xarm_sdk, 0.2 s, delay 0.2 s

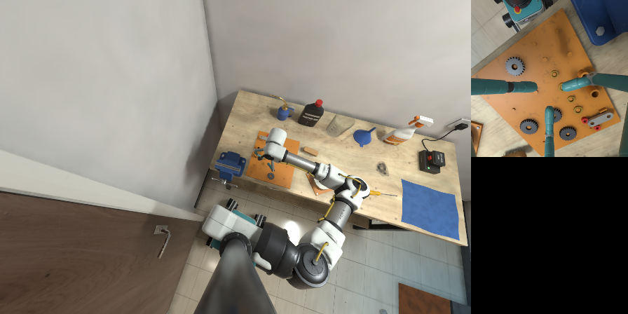R 439 30 75, -1 -1 -100, 80 60 -1, 42, tips 0 -27 167, 24 14 167, -24 14 168. Base. Camera 27 21 1096, 32 17 -93, 46 -89 0
arm.set_servo_cartesian([438.8, 30.1, 75.3, -179.4, 0.2, 126.7])
arm.set_gripper_position(205)
arm.move_thumb(0.0, -27.2, 167.3)
arm.move_index(24.2, 14.0, 167.4)
arm.move_middle(-23.5, 13.8, 167.6)
base.move(0.0, 0.0, 0.0)

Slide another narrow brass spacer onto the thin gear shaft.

arm.set_servo_cartesian([436.0, 43.4, 5.7, -179.8, 0.2, 121.2])
arm.set_gripper_position(173)
arm.move_thumb(0.0, -23.2, 166.6)
arm.move_index(20.1, 11.9, 166.5)
arm.move_middle(-19.5, 10.8, 166.9)
